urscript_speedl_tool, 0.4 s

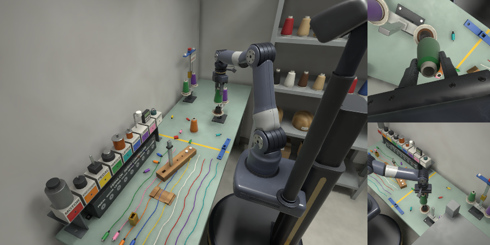R 211 565 1156, 0 100 -1, 37 -1 -93, 42. Base. Camera 830, -1 57 82, 100 2 0

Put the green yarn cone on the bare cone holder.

speedl(in_tool([0.022, -0.019, 0.007, 0.00, 0.00, 0.00]), a=5)
rq_move(171)
set_base([0.000, 0.000, 0.000])
